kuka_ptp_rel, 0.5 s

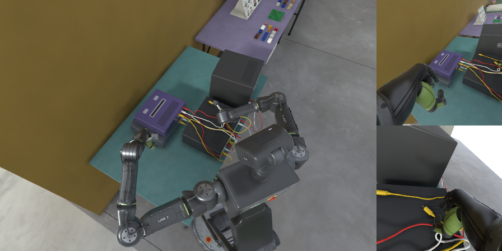R joints 87 26 -108 102 58 -103 167, 493 -168 147, 27 3 -96, 13 -99 0, 10, tips 18 29 106, 17 65 108, 6 43 74, -10 40 66, -21 39 59. L joints 77 95 -49 119 107 -71 36, 381 336 418, -1 -42 -91, -100 1 0, 11, tips 18 -29 106, 17 -65 107, 6 -43 74, -10 -40 66, -21 -39 60. Torso joints 452. Base. Camera -138 370 1391, 47 -20 -86, -39 -92 0

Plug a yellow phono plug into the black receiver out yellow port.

R: PTP_REL {A1 -2.07, A2 -2.07, A3 3.15, A4 -7.25, A5 2.92, A6 -0.75, A7 3.79}
L: GRIP(10.7)
